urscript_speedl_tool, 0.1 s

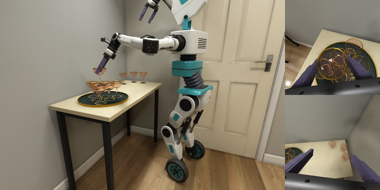R 24 -270 1528, -49 80 33, 60 4 80, 128. L -305 131 1071, -56 83 -4, -6 0 100, 87. Base. Camera 1114, 0 28 96, 100 0 0

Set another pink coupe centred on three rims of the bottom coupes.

speedl(in_tool([0.000, 0.000, 0.000, 0.00, 0.00, 0.00]), a=5) # right
rq_move(0) # right
speedl(in_tool([0.000, 0.000, 0.000, 0.00, 0.00, 0.00]), a=5) # left
rq_move(32) # left
set_base([0.000, 0.000, 0.00])
